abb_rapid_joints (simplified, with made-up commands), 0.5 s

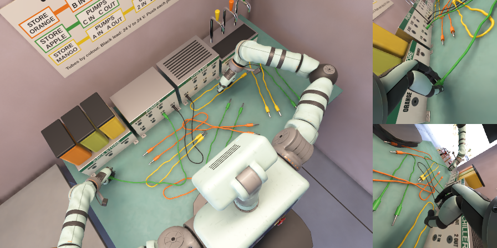R joints 43 86 -28 106 144 -83 -42, 445 -303 148, 12 1 -99, 1 100 1, 13, tips 15 22 91, 14 57 92, 5 37 62. L joints 71 88 -82 102 129 -37 -43, 499 327 44, 10 4 -99, -50 87 -1, 9, tips 13 -28 104, 19 -50 105, 4 -50 106. Torso joints 214. Base. Camera 54 115 1104, 36 -17 -92, -64 -76 -10
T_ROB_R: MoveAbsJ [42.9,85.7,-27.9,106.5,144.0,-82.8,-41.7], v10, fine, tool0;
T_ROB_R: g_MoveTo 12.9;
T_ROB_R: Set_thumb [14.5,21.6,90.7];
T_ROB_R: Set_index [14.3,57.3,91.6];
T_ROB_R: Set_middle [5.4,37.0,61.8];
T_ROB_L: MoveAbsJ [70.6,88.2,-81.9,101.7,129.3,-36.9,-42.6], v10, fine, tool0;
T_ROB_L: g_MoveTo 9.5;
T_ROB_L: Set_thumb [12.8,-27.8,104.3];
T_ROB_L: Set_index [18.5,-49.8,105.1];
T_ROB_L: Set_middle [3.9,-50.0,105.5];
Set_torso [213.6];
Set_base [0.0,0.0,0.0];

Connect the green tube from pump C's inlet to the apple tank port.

T_ROB_R: g_MoveTo 13.1;
T_ROB_R: Set_thumb [14.3,21.5,90.8];
T_ROB_R: Set_index [14.3,57.9,91.7];
T_ROB_R: Set_middle [5.5,37.0,61.9];
T_ROB_L: MoveAbsJ [70.1,80.7,-75.8,95.5,140.5,-53.5,-57.6], v80, fine, tool0;
T_ROB_L: g_MoveTo 0.0;
T_ROB_L: Set_thumb [14.4,-45.5,97.9];
T_ROB_L: Set_index [17.1,-39.4,101.1];
T_ROB_L: Set_middle [4.1,-42.7,102.2];
Set_base [0.0,0.1,0.0];
